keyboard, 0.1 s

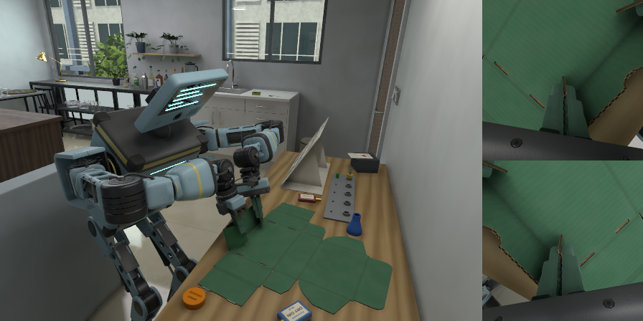R 10 555 835, 34 93 -11, 49 -28 -83, 2. L 76 558 939, 24 93 -26, -96 27 9, 2. Base. Camera 614, 1 35 94, 100 -2 0

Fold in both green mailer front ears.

R> x2 L> a1 r1 w1 x2
